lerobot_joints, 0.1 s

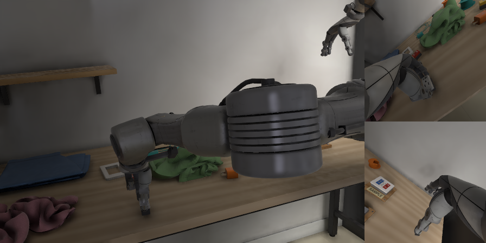R joints 90 68 -40 92 -101 101 -139, 606 -242 343, 0 0 -100, 100 0 0, 104, tips 9 -10 133, 25 112 135, 7 113 135, -11 113 131. L joints 103 136 -119 117 104 -41 -16, 360 662 39, 1 0 -100, -99 14 -1, 39, tips 14 -24 134, 26 -79 136, 7 -79 135, -11 -44 62. Torso joints 575. Base. Camera -336 789 427, 91 -33 -25, -36 -93 -7
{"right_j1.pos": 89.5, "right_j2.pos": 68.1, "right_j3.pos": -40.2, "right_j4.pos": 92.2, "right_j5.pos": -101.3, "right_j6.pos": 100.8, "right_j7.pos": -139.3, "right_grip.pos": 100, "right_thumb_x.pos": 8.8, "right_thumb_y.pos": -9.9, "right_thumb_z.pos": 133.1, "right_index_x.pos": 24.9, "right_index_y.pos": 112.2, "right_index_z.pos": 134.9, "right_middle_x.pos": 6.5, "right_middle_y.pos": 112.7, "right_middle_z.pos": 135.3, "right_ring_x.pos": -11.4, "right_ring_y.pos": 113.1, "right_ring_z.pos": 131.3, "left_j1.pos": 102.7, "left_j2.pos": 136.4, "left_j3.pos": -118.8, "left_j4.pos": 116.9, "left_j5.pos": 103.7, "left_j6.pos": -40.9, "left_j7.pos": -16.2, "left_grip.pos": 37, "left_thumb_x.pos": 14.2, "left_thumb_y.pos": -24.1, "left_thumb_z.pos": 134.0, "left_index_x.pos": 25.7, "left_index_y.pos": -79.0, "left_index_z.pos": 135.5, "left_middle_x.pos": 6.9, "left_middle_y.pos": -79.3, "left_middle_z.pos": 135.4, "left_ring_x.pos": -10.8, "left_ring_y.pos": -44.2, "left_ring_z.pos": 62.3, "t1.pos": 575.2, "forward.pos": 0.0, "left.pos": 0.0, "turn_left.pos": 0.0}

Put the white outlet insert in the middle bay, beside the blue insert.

{"right_j1.pos": 89.5, "right_j2.pos": 68.1, "right_j3.pos": -40.2, "right_j4.pos": 92.2, "right_j5.pos": -101.3, "right_j6.pos": 100.7, "right_j7.pos": -139.3, "right_grip.pos": 100, "right_thumb_x.pos": 8.8, "right_thumb_y.pos": -9.9, "right_thumb_z.pos": 133.1, "right_index_x.pos": 24.9, "right_index_y.pos": 112.2, "right_index_z.pos": 134.9, "right_middle_x.pos": 6.5, "right_middle_y.pos": 112.7, "right_middle_z.pos": 135.4, "right_ring_x.pos": -11.4, "right_ring_y.pos": 113.1, "right_ring_z.pos": 131.4, "left_j1.pos": 103.4, "left_j2.pos": 137.0, "left_j3.pos": -113.6, "left_j4.pos": 116.0, "left_j5.pos": 107.7, "left_j6.pos": -47.2, "left_j7.pos": -19.4, "left_grip.pos": 23, "left_thumb_x.pos": 15.3, "left_thumb_y.pos": -42.2, "left_thumb_z.pos": 129.9, "left_index_x.pos": 24.7, "left_index_y.pos": -70.0, "left_index_z.pos": 133.5, "left_middle_x.pos": 6.6, "left_middle_y.pos": -70.0, "left_middle_z.pos": 133.0, "left_ring_x.pos": -10.8, "left_ring_y.pos": -44.4, "left_ring_z.pos": 61.2, "t1.pos": 575.3, "forward.pos": 0.0, "left.pos": 0.2, "turn_left.pos": 0.0}
